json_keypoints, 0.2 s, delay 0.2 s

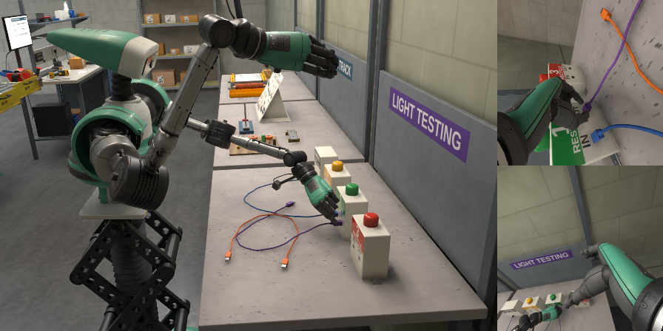R 494 -375 591, 38 72 -57, 92 -36 16, 96, tips 15 -12 123, 21 106 124, 4 106 125, -13 107 122, -28 104 102. L 633 -75 69, 62 -6 -78, 6 100 -4, 10, tips 17 -30 124, 15 -64 126, 7 -45 63, -10 -43 56, -22 -41 51. Base. Camera 350 -1303 733, 2 93 -36, 100 -4 -4
{"right": {"points": [447.6, -461.7, 659.3, 440.4, -354.0, 581.2, 547.0, -395.6, 600.2], "thumb": [14.9, -12.0, 123.1], "index": [21.1, 105.6, 124.2], "middle": [3.9, 106.3, 125.3], "ring": [-12.5, 106.7, 121.6], "little": [-28.1, 104.4, 102.2]}, "left": {"points": [558.7, -67.0, 163.2, 633.7, -60.1, 68.6, 631.9, -89.5, 69.6], "thumb": [17.1, -29.8, 123.8], "index": [15.5, -63.6, 125.7], "middle": [6.8, -45.1, 62.9], "ring": [-10.2, -42.7, 56.3], "little": [-21.9, -41.2, 50.7]}, "base": [0.0, 0.0, 0.000]}

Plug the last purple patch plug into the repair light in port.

{"right": {"points": [446.7, -460.9, 659.9, 439.5, -353.2, 581.7, 546.1, -394.8, 600.7]}, "left": {"points": [496.9, -41.1, 196.7, 564.4, -9.4, 100.5, 571.9, -49.5, 101.1], "thumb": [16.1, -22.4, 123.8], "index": [15.4, -71.8, 125.2], "middle": [5.8, -44.6, 71.8], "ring": [-10.2, -39.3, 62.3], "little": [-21.8, -40.0, 55.7]}}
